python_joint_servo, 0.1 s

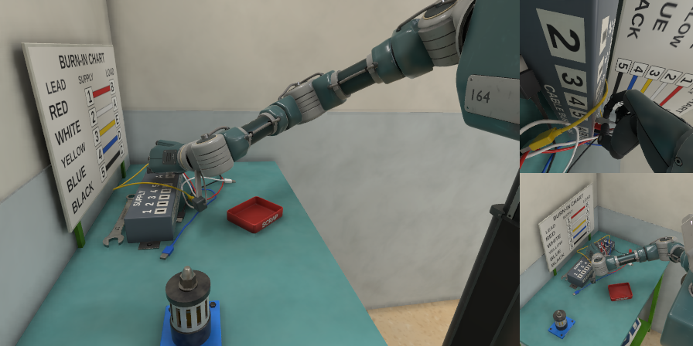R joints 47 44 -70 86 -12 -86 34, 616 -375 901, 3 -89 -45, 99 -2 11, 2, tips 18 34 106, 23 56 109, 6 46 62, -10 43 56, -22 42 51. Torso joints 740. Base. Camera 516 367 1194, -17 -91 -39, -98 17 4
arm.servo_j([0.827, 0.772, -1.214, 1.507, -0.213, -1.496, 0.588])
arm.gripper.move(0.002)
arm.move_thumb(0.018, 0.034, 0.106)
arm.move_index(0.023, 0.056, 0.109)
arm.move_middle(0.006, 0.046, 0.062)
arm.move_ring(-0.010, 0.043, 0.056)
arm.move_little(-0.022, 0.042, 0.051)
torso.move(0.740)
base.move(0.000, 0.000, 0.000)

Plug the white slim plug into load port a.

arm.servo_j([0.825, 0.771, -1.215, 1.506, -0.215, -1.497, 0.590])
arm.gripper.move(0.000)
arm.move_thumb(0.020, 0.048, 0.099)
arm.move_index(0.022, 0.043, 0.099)
arm.move_ring(-0.010, 0.043, 0.055)
arm.move_little(-0.021, 0.042, 0.051)
